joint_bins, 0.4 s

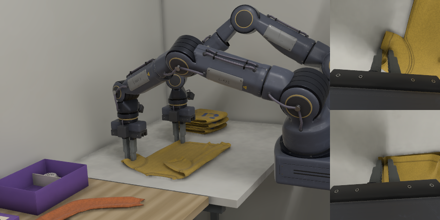R joints -17 66 -13 68 -10 52 108, 587 -84 794, -1 0 -100, -100 -1 1, 12. L joints 0 72 10 48 -34 65 -70, 653 142 794, 1 0 -100, -100 -1 -1, 12. Torso joints 499. Base. Camera -308 1589 1362, 48 -85 -23, -87 -48 -5

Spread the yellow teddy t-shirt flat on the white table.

128 128 128 127 128 128 128 20 128 127 128 130 128 127 129 21 128 128 128 128
